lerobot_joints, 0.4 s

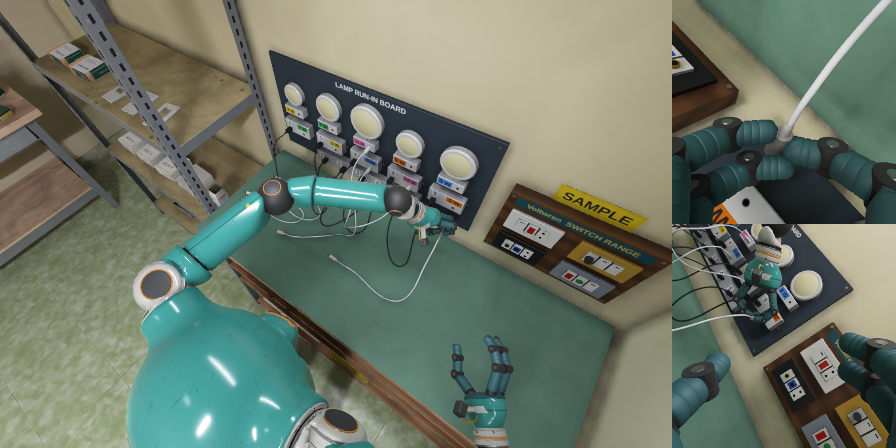R joints 50 130 -87 131 68 66 44, 381 -367 259, 80 60 7, 27 -46 85, 79, tips 0 -48 146, 12 47 147, -12 48 147. L joints 114 21 -80 60 83 -51 7, 655 -164 181, 45 -44 -78, -34 72 -60, 0, tips 0 8 130, 12 -12 131, -12 0 128. Torso joints 435. Base. Camera 93 -286 1024, 40 39 -83, 61 -79 -7
{"right_j1.pos": 49.8, "right_j2.pos": 130.1, "right_j3.pos": -86.8, "right_j4.pos": 131.1, "right_j5.pos": 67.9, "right_j6.pos": 65.6, "right_j7.pos": 44.0, "right_grip.pos": 63, "right_thumb_x.pos": 0.0, "right_thumb_y.pos": -48.4, "right_thumb_z.pos": 145.8, "right_index_x.pos": 11.5, "right_index_y.pos": 47.5, "right_index_z.pos": 146.8, "right_middle_x.pos": -11.5, "right_middle_y.pos": 47.8, "right_middle_z.pos": 146.5, "left_j1.pos": 113.9, "left_j2.pos": 21.4, "left_j3.pos": -79.7, "left_j4.pos": 59.9, "left_j5.pos": 82.7, "left_j6.pos": -51.0, "left_j7.pos": 7.2, "left_grip.pos": 0, "left_thumb_x.pos": 0.0, "left_thumb_y.pos": 8.5, "left_thumb_z.pos": 130.1, "left_index_x.pos": 11.5, "left_index_y.pos": -12.2, "left_index_z.pos": 131.4, "left_middle_x.pos": -11.5, "left_middle_y.pos": 0.3, "left_middle_z.pos": 127.9, "t1.pos": 434.9, "forward.pos": 0.0, "left.pos": 0.0, "turn_left.pos": 0.0}

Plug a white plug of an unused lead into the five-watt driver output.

{"right_j1.pos": 49.8, "right_j2.pos": 130.1, "right_j3.pos": -86.8, "right_j4.pos": 131.1, "right_j5.pos": 67.9, "right_j6.pos": 65.6, "right_j7.pos": 44.0, "right_grip.pos": 63, "right_thumb_x.pos": 0.0, "right_thumb_y.pos": -48.2, "right_thumb_z.pos": 145.7, "right_index_x.pos": 11.5, "right_index_y.pos": 47.6, "right_index_z.pos": 146.5, "right_middle_x.pos": -11.5, "right_middle_y.pos": 47.4, "right_middle_z.pos": 146.4, "left_j1.pos": 113.9, "left_j2.pos": 20.0, "left_j3.pos": -77.4, "left_j4.pos": 52.0, "left_j5.pos": 84.7, "left_j6.pos": -50.8, "left_j7.pos": -1.8, "left_grip.pos": 0, "left_thumb_x.pos": 0.0, "left_thumb_y.pos": 0.3, "left_thumb_z.pos": 124.9, "left_index_x.pos": 11.5, "left_index_y.pos": 0.8, "left_index_z.pos": 123.4, "left_middle_x.pos": -11.5, "left_middle_y.pos": 2.9, "left_middle_z.pos": 126.2, "t1.pos": 434.9, "forward.pos": 0.0, "left.pos": 0.0, "turn_left.pos": 0.0}
